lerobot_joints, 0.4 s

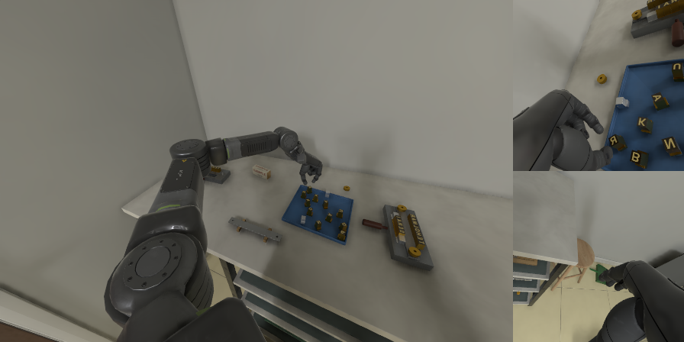R joints 5 80 46 130 -90 102 -147, 320 -388 241, 0 0 -100, 100 0 0, 96, tips 15 -12 123, 21 106 124, 4 106 125, -13 107 122, -28 104 102. L joints 92 72 -89 87 95 -52 -10, 543 415 62, 0 0 -100, -92 38 0, 9, tips 15 -30 124, 15 -65 125, 6 -44 74, -10 -40 66, -21 -39 60. Torso joints 246. Base. Head 56 32. Camera 84 74 502, 43 70 -57, 82 -57 -7
{"right_j1.pos": 5.3, "right_j2.pos": 79.9, "right_j3.pos": 46.2, "right_j4.pos": 129.9, "right_j5.pos": -90.2, "right_j6.pos": 102.3, "right_j7.pos": -146.9, "right_grip.pos": 100, "right_thumb_x.pos": 15.0, "right_thumb_y.pos": -12.0, "right_thumb_z.pos": 123.1, "right_index_x.pos": 21.1, "right_index_y.pos": 105.6, "right_index_z.pos": 124.2, "right_middle_x.pos": 3.9, "right_middle_y.pos": 106.3, "right_middle_z.pos": 125.3, "right_ring_x.pos": -12.5, "right_ring_y.pos": 106.7, "right_ring_z.pos": 121.6, "right_little_x.pos": -28.2, "right_little_y.pos": 104.4, "right_little_z.pos": 102.2, "left_j1.pos": 91.6, "left_j2.pos": 71.8, "left_j3.pos": -88.7, "left_j4.pos": 86.6, "left_j5.pos": 95.4, "left_j6.pos": -51.6, "left_j7.pos": -10.0, "left_grip.pos": 10, "left_thumb_x.pos": 15.4, "left_thumb_y.pos": -29.7, "left_thumb_z.pos": 124.0, "left_index_x.pos": 15.0, "left_index_y.pos": -64.7, "left_index_z.pos": 125.4, "left_middle_x.pos": 6.5, "left_middle_y.pos": -43.6, "left_middle_z.pos": 73.7, "left_ring_x.pos": -9.8, "left_ring_y.pos": -40.2, "left_ring_z.pos": 66.2, "left_little_x.pos": -21.4, "left_little_y.pos": -38.6, "left_little_z.pos": 59.9, "t1.pos": 245.7, "forward.pos": 0.0, "left.pos": 0.0, "turn_left.pos": 0.0, "pan.pos": 55.5, "tilt.pos": 32.2}

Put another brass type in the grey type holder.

{"right_j1.pos": 5.3, "right_j2.pos": 79.9, "right_j3.pos": 46.2, "right_j4.pos": 129.9, "right_j5.pos": -90.2, "right_j6.pos": 102.3, "right_j7.pos": -146.9, "right_grip.pos": 100, "right_thumb_x.pos": 14.9, "right_thumb_y.pos": -12.0, "right_thumb_z.pos": 123.1, "right_index_x.pos": 21.1, "right_index_y.pos": 105.6, "right_index_z.pos": 124.2, "right_middle_x.pos": 3.9, "right_middle_y.pos": 106.3, "right_middle_z.pos": 125.3, "right_ring_x.pos": -12.6, "right_ring_y.pos": 106.7, "right_ring_z.pos": 121.6, "right_little_x.pos": -28.2, "right_little_y.pos": 104.3, "right_little_z.pos": 102.2, "left_j1.pos": 89.3, "left_j2.pos": 71.5, "left_j3.pos": -89.4, "left_j4.pos": 87.4, "left_j5.pos": 93.9, "left_j6.pos": -49.1, "left_j7.pos": -8.9, "left_grip.pos": 10, "left_thumb_x.pos": 15.5, "left_thumb_y.pos": -29.5, "left_thumb_z.pos": 124.1, "left_index_x.pos": 14.7, "left_index_y.pos": -64.5, "left_index_z.pos": 125.3, "left_middle_x.pos": 6.5, "left_middle_y.pos": -44.0, "left_middle_z.pos": 73.3, "left_ring_x.pos": -9.9, "left_ring_y.pos": -40.3, "left_ring_z.pos": 66.2, "left_little_x.pos": -21.2, "left_little_y.pos": -38.6, "left_little_z.pos": 60.0, "t1.pos": 245.7, "forward.pos": 0.0, "left.pos": 0.0, "turn_left.pos": 0.0, "pan.pos": 55.5, "tilt.pos": 32.2}
